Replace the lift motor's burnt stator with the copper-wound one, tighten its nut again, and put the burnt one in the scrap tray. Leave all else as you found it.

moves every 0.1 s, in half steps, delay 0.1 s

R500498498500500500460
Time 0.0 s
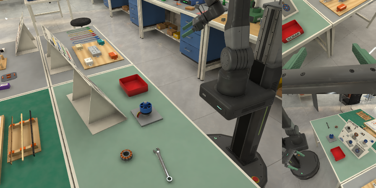C535 R558626594420558518519495598110e605521521

R490498482502494496460
R476498456506486492460
R462496428510478486500
R454496410510472482460
R448494402512470480460
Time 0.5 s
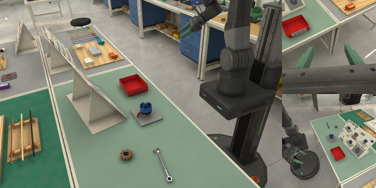C535 R552625584423563512507489599063e604520514

R446496400512468480471
R448496400512468480500
R450494402512468480500
R450494402512468480500
R450494402512468480500
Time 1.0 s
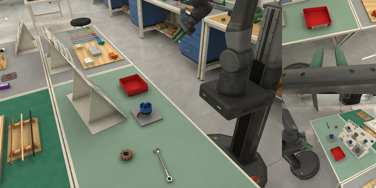C535 R539624558435576499475480595026e608519496

R450494404512468480500
R450494404512468480500
R450496404510468482500
R450496404510468482500
R450496406512468480500
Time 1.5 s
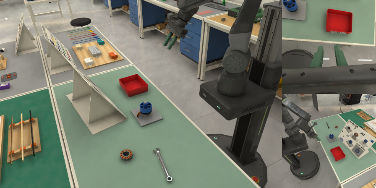C535 R525623533451587492445477581026e616519492

R450494406512468480500
R450494406510468480500
R450494406510468480500
R450496406510468480500
R452496406510468480500
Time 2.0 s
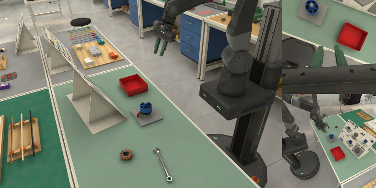C535 R512622508471595491421482558026e609519496

R452494408510468480500
R450494410510466480500
R450494410510468480500
R452494412510470480500
R460494424510474484500
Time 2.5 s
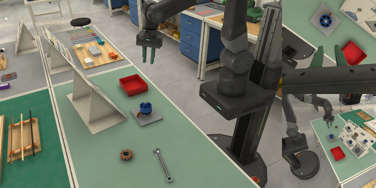C535 R499620484492600496405493531026e589520492

R470496444506480488500
R484496466502488492500
hold
R502498498500498500500
hold
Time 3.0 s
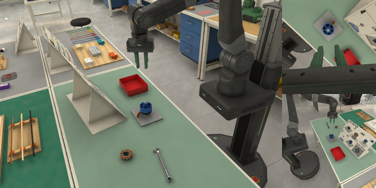C535 R493619473500600500402500518026e577524486

hold
hold
hold
R504498502
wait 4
R502506500e500508500
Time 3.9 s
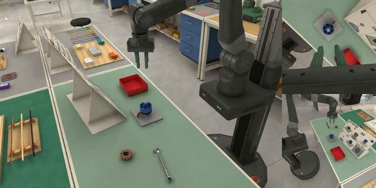C535 R493619473500600500402500518026e577523486

R502518500e500520500
R502532500e500534500
R502542502e500542500
R502552502e496546500
R500554500e496544498
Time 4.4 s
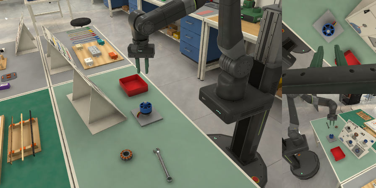C535 R493627473500600500402500518026e577530486

R502548500e498542498
R502542500e500542500
R502540500e502542500
R502540500e500542500
R502538500e502540500
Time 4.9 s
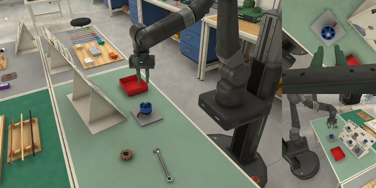C535 R493640473500600500402500518026e576541485

R502536500e502540500
R502538500e502542500
R502540502e500542500
R502540502e500542500
R500540500e500542500
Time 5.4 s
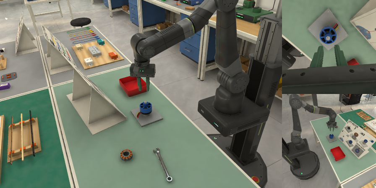C535 R493651473500600500402500518026e577552485

R502540500e500542500
R502534500e502540502
R502522500e506534502
hold
hold
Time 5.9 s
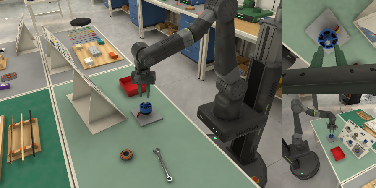C535 R493659473500600500402500518026e577563486

hold
hold
hold
R502512498500494500500
R504524496500488500500
R504530496500488500500
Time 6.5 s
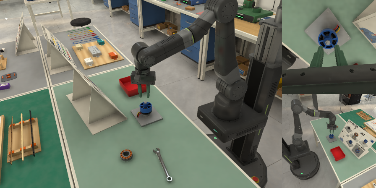C535 R493660473500600500401500517026e577564485

R504526498500490500500
R504524498
R502522500
R502514500
hold
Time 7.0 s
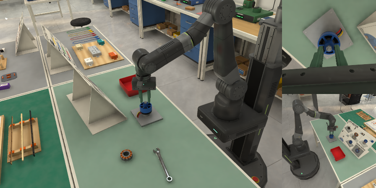C535 R494667472500600500400500509026e574564484

hold
hold
R502498502500500500474
hold
hold
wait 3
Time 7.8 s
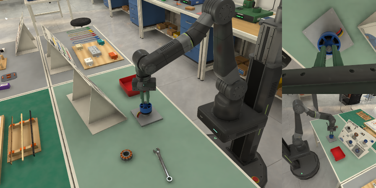C535 R494668472500600500400500509013e574565484

R500500500500476502500
R500500500500432502500
R502500500500400500500
R502500500500390500500
R502500500500390500500
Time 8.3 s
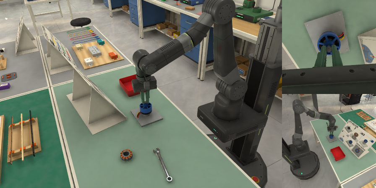C535 R494668472500600500405500468012e574564484

R502500500500390500500
R502500500500390500500
R502500500500390500500
R502500500500390500500
R502500500500388500500
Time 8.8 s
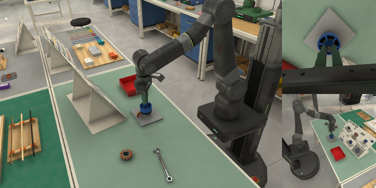C535 R494668472500600500478500403012e574564484

R502500502500388500500
R502500502502390500500
R502500502502390500500
R502500502502388500500
R502500502500388500500
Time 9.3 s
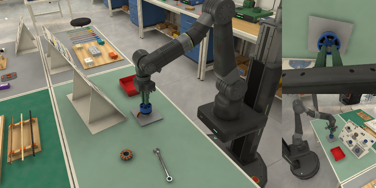C535 R494668472500600500571500430012e574565484

R502500502500390500500
R502500502500390500500
R502500502500390500500
R502500504500390502500
R500500504500388502500
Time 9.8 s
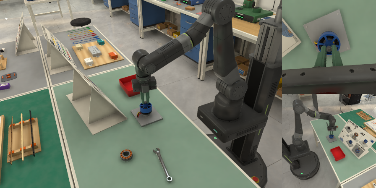C535 R494668472501600500597499524012e574565484

R500500502500388500500
R500500502502390500500
R500500502500390502500
R500500502500390502500
R500500502500414502500
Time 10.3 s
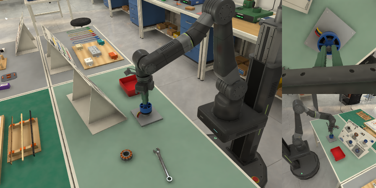C535 R494667472500600500530500595012e574565484

R500500502500456500500
hold
hold
hold
R500500502500500502515
R500500502500500502510
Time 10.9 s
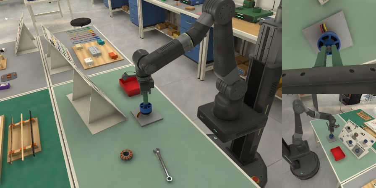C535 R494667472501600500491500600012e574565484

hold
hold
hold
hold
R502498500500526500500
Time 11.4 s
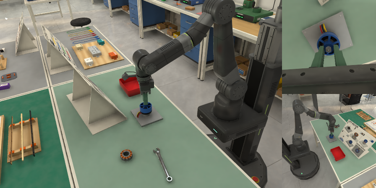C535 R494668472500600500491500600022e574564484

R502498500500568500500
R500498500500598500500
R500498500500608500500
R502500500500608500500
R502500500500610500500
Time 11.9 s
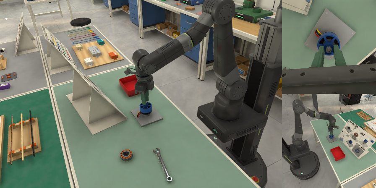C535 R494667472500600500551500586022e574565484

R502498500500610500500
R502498500500610500500
R502498500500608500500
R502500500500608500500
R502500500500610500500
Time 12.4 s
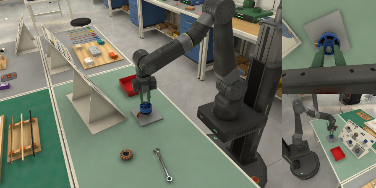C535 R494667472500600500600500504022e574564484

R502500500500610500500
R500498500500610500500
R500498502500608500500
R502498502500608500500
R502500500500610500500
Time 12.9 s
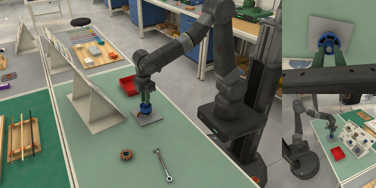C535 R494667472500600500556500417022e574565484

R502500500500610500500
R502498500500610500500
R502498500498610500500
R502498500498608500500
R502500502500608500500
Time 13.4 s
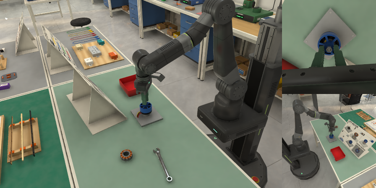C535 R494667472500600500460500408022e574565484

R502500500502610500500
R500498500500610500500
R500498500500608502500
R502498502500608502500
R502500500500610500500
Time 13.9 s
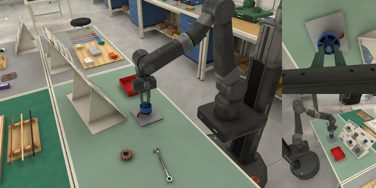C535 R494667472500600500401500484022e574565484

R502498500500586500500
R502500500500542500500
hold
hold
R500498500500500500500
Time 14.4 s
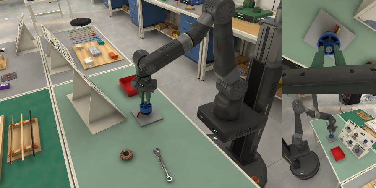C535 R494668472500600500409500542022e574565484

hold
hold
R502498500500500500478
hold
hold
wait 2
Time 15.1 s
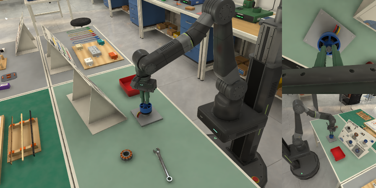C535 R494667472500600500409500542012e574565484

hold
R502500502500476502500
R502500502500432502500
R502500502500402500500
R502500502500392500500
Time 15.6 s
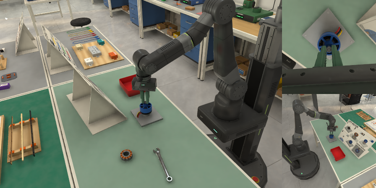C535 R494667472500600500401500511012e574564484

R502500502500392500500
R502500502500392500500
R502500502500390500500
R502500502500390500500
R502500502500390500500
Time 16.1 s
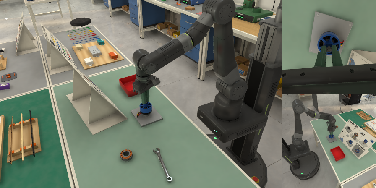C535 R494667472500600500437500422012e574564484

R502500502502390500500
R502500502502390500500
R502500502500392500500
R502500502500392500500
R502500502500390500500
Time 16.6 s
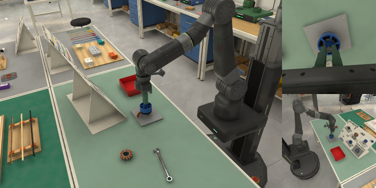C535 R494667472500600500532500405012e574564484

R502500502500390500500
R502500502500390500500
R502500502500390500500
R502500502500392500500
R502500502500392500500
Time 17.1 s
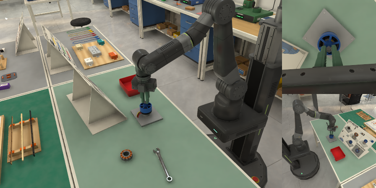C535 R494667472500600500597500476012e574565484

R502500502500390500500
R502500502500390500500
R502500502500390500500
R502500502500390502500
R502500502500392502500
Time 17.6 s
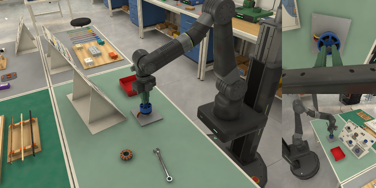C535 R494667472500600500572500570012e574565484

R502500502500392500500
R502500502500390500500
R502500502500414500500
R502500502502458500500
hold
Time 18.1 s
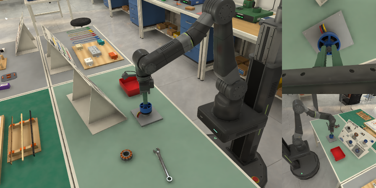C535 R494667472500600500493500600012e574564484

hold
R502500502500500500514
R502500502500500500510
hold
hold
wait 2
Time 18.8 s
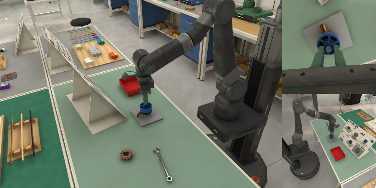C535 R494667472500600500491500600022e574564484

R500498498500508500500
R500498500500544500500
R502498500500584500500
R502498500500606500500
R502500500500610500500
R502500500500610500500
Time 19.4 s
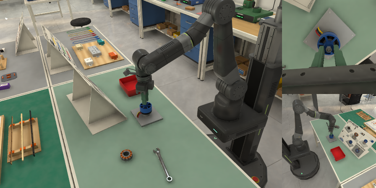C535 R494667472500600500541500591022e574565484

R502500500500610500500
R502498500500608500500
R502498500500608500500
R502498502500610500500
R502498500500610500500
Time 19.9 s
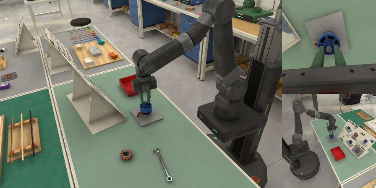C535 R494667472500600500599500514022e574564484

R502498500500610500500
R500500500500608500500
R500500502500608500500
R502498500500610500500
R502498500500610500500
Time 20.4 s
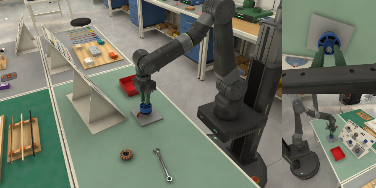C535 R494667472500600500565500424022e574564484

R502500500500610500500
R502500500500608500500
R502498500500608500500
R502498500500610500500
R500498502500610500500
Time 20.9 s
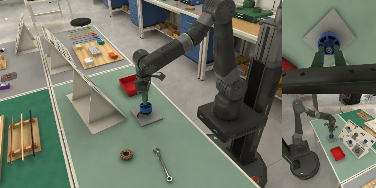C535 R494667472500600500470500405022e574564484

R500500502498610500500
R502500500498610500500
R502498500500608500500
R502498500502608500500
R502500500500610500500
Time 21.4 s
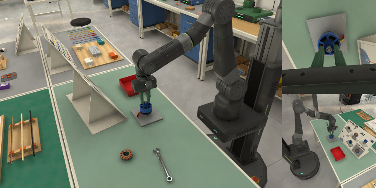C535 R494667472500600500403500475022e574565484

R502500500500602500500
R502498500500564502500
R502498500500524502500
hold
hold
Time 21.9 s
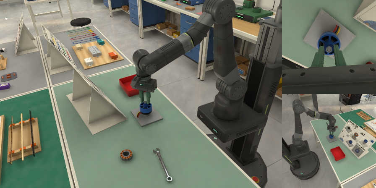C535 R494667472500600500409500542022e575564484

R500498500500500500478
hold
hold
R502500502
R502500502500492500500
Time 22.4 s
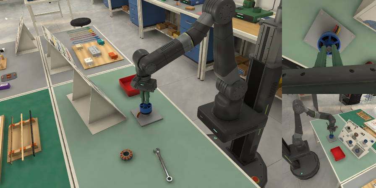C535 R494667472500600500409500543012e574564484

R502500502500454500500
R502500502500414500500
R502500502500394500500
R502500502500392500500
R502500502500392500500
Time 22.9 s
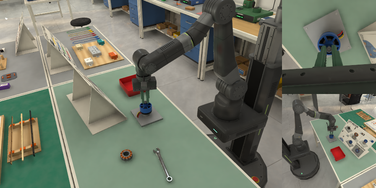C535 R494667472500600500402500481012e574564484

R502500502500390500500
R502500502500390500500
R502500502500392500500
R500500502502392500500
R500500502502390502500
